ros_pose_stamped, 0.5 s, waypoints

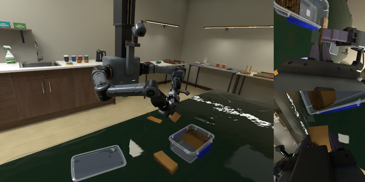R 625 -29 163, 6 73 -68, -11 -67 -73, 60. L 588 3 177, 45 -63 -63, -6 -73 68, 12. Base. Camera 1078 -737 606, -71 61 -34, 63 77 6
right_pose: {position: {x: 0.6248, y: -0.0287, z: 0.1631}, orientation: {x: -0.915, y: 0.062, z: -0.005, w: 0.400}}
right_gripper: {position: 0.0602}
left_pose: {position: {x: 0.5879, y: 0.0035, z: 0.1775}, orientation: {x: 0.902, y: 0.055, z: 0.225, w: 0.364}}
left_gripper: {position: 0.0124}
base: {forward: 0.0000, left: 0.0000, turn_left: 0.000}

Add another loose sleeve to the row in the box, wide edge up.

right_pose: {position: {x: 0.6247, y: -0.0284, z: 0.1631}, orientation: {x: -0.915, y: 0.062, z: -0.005, w: 0.400}}
right_gripper: {position: 0.0583}
left_pose: {position: {x: 0.5875, y: 0.0039, z: 0.1774}, orientation: {x: 0.902, y: 0.056, z: 0.225, w: 0.364}}
left_gripper: {position: 0.0016}
base: {forward: 0.0000, left: 0.0001, turn_left: 0.001}
